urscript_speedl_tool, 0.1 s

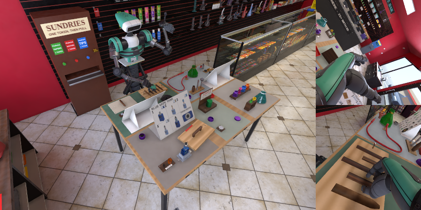R -95 1102 1552, -15 97 21, 81 0 59, 14, tips 14 25 125, 15 65 126, 6 44 72, -10 40 63, -21 39 57. L 84 449 1696, -30 -14 -94, -93 -18 32, 96, tips 15 12 123, 21 -106 124, 4 -106 125, -13 -107 122, -28 -104 102. Base. Camera 1136, -1 65 76, 100 2 0

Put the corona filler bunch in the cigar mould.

speedl(in_tool([0.000, 0.000, 0.000, 0.00, 0.00, 0.00]), a=5) # right
rq_move(213) # right
set_thumb([0.000, 0.000, 0.000]) # right
set_index([0.000, 0.000, 0.000]) # right
set_middle([0.000, 0.000, 0.000]) # right
set_ring([0.000, 0.000, 0.000]) # right
set_little([-0.008, -0.008, 0.013]) # right
speedl(in_tool([0.000, 0.000, 0.000, 0.00, 0.00, 0.00]), a=5) # left
rq_move(0) # left
set_thumb([0.000, 0.000, 0.000]) # left
set_index([0.000, 0.000, 0.000]) # left
set_middle([0.000, 0.000, 0.000]) # left
set_ring([0.000, 0.000, 0.000]) # left
set_little([0.000, 0.000, 0.000]) # left
set_base([0.000, 0.000, 0.00])
